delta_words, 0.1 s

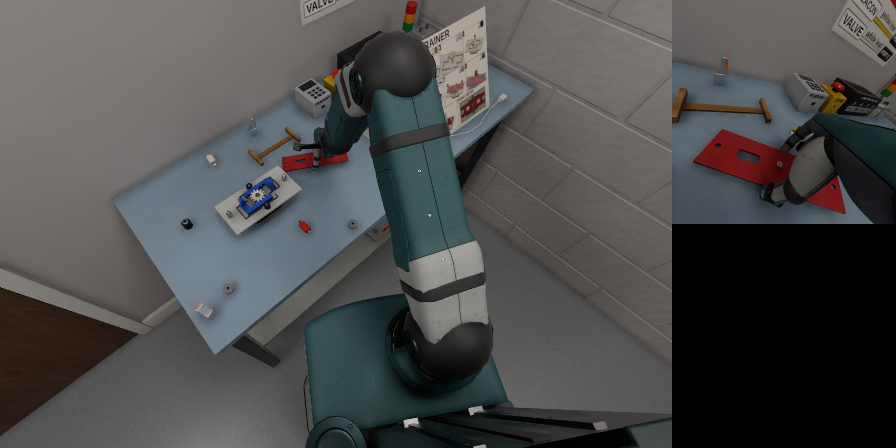R -64 733 644, -27 96 1, 2 -1 100, 35, tips 15 10 125, 16 77 125, 7 45 63. Base. Camera 751, 0 87 49, 100 0 0

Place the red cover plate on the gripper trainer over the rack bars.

R left 1 up 3 ccw 6 tipright 5 close 15t501513499i501487498m500500500
